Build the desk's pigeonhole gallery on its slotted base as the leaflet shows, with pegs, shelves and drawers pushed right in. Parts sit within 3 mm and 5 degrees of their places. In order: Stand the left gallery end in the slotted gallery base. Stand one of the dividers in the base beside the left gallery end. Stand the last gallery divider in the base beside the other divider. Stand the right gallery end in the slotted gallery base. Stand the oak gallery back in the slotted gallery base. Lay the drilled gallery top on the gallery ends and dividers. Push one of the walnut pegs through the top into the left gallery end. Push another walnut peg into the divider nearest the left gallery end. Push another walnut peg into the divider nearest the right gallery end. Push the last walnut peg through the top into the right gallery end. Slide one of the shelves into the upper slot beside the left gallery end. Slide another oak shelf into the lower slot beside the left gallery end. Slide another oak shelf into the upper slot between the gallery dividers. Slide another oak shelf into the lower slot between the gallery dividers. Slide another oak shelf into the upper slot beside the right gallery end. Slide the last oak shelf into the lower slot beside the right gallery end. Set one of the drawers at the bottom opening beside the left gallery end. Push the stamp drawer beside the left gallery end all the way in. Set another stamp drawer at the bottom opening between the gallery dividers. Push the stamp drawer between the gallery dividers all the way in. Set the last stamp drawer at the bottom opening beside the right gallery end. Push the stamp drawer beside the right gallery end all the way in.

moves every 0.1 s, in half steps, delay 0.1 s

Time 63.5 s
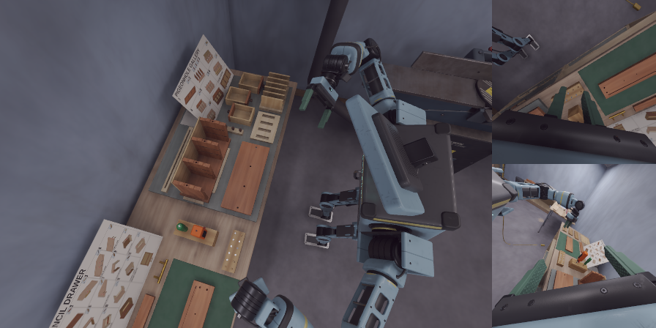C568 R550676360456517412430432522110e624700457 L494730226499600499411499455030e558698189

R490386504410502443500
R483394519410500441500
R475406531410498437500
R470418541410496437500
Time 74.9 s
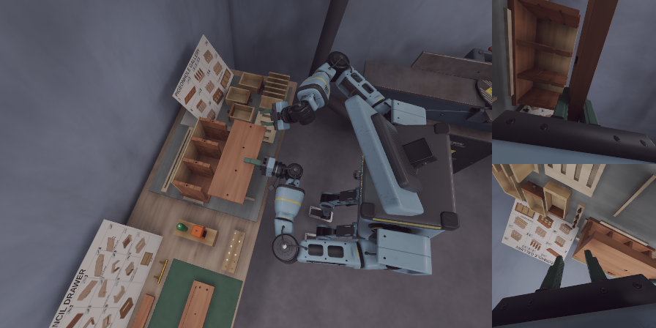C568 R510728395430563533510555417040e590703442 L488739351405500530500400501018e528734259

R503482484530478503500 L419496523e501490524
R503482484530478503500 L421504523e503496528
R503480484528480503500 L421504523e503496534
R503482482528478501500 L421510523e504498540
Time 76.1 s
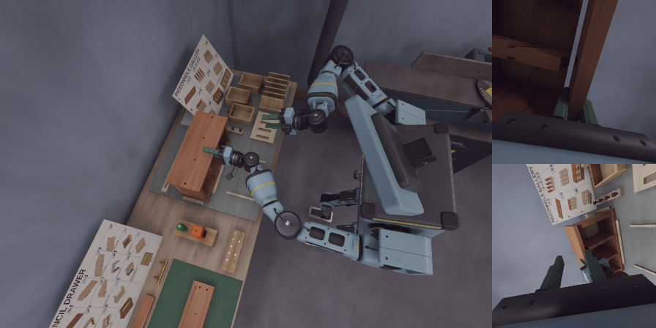C568 R512716384411537526533593481040e591693441 L445739364405500530500400501018e531730279

R502496492510492502500
R502496496
R502498498502498500500
hold
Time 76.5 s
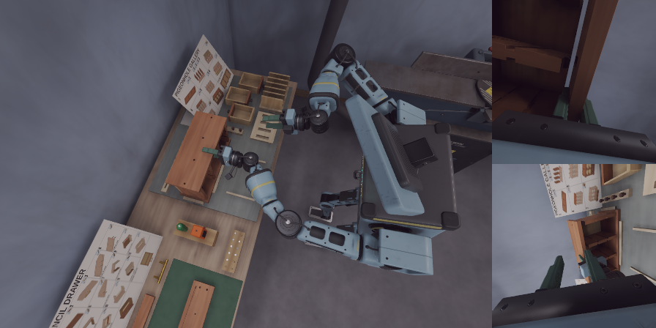C568 R512714382409534523533594492040e591692441 L445739365405500530500400501018e531730280

hold
L500504502
L502510504498500504500
L502512504
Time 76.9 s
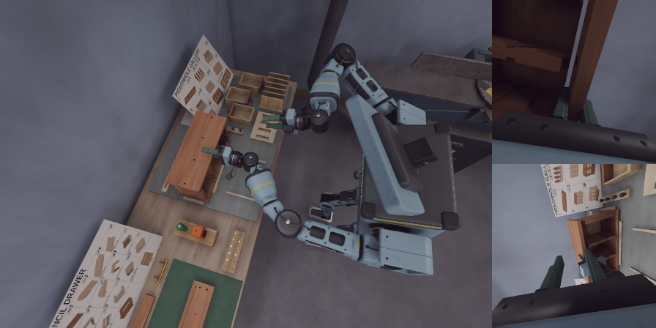C568 R512714382409534523533594492040e591692441 L445740365405500530501400501018e532731280

L500510502
L500510500
L502508500
L502506498
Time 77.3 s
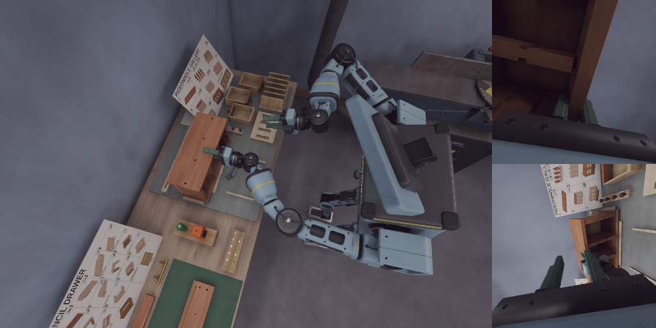C568 R512714382409534523533594492040e591692441 L445743365405499530501400502018e532732281

L500504500
hold
L502500500
hold
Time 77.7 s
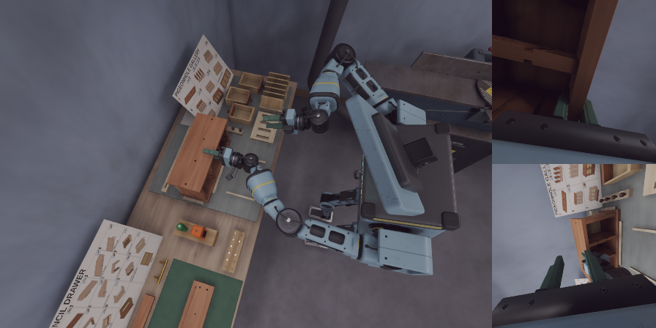C568 R512714382409534523533594492040e591692441 L445744365405499530501400502018e533732281

hold
R502502506496502498484 L502502500500500500516
R507504516492504496500
R511510530486506495500 L512500498
R516518543478508493500 L526498493
R518522553472510491500 L548500486e486500458
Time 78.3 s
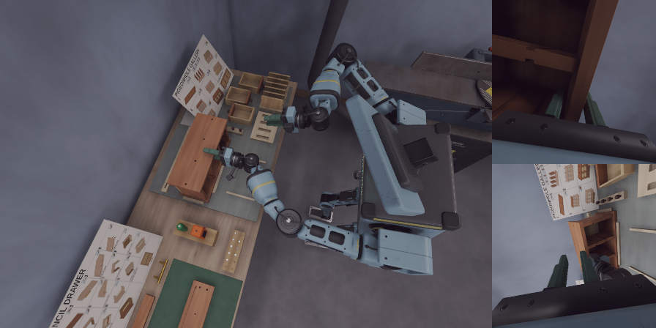C568 R513716385410538523535592485024e594693443 L446744365405499530501400502034e532733281

R520524557470512489500 L565498480
R520526559470512489500 L575496471
R520524559468512489500 L575494463500498498540
R522524559467512487500e563516528 L558486442500494494540e488496436
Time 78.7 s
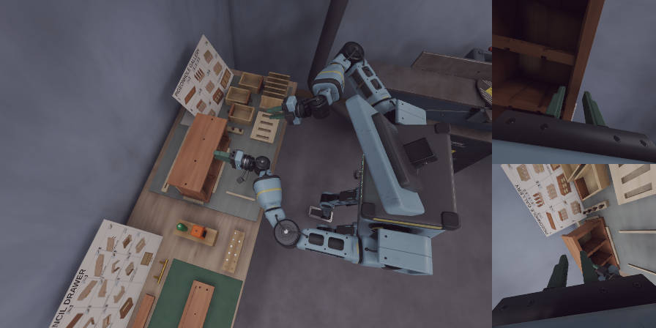C568 R518721398416549521539584462024e606699451 L459744361405499530501400502034e530734270

R522524559469512487500e563512522 L535476419500492492540e487484424
R520524557470512489500 L512472403498490488540e491478416
R520524557468514489500 L500468396497488486540e497474416
R520524559467514487500 L494468394499488486533e501474416
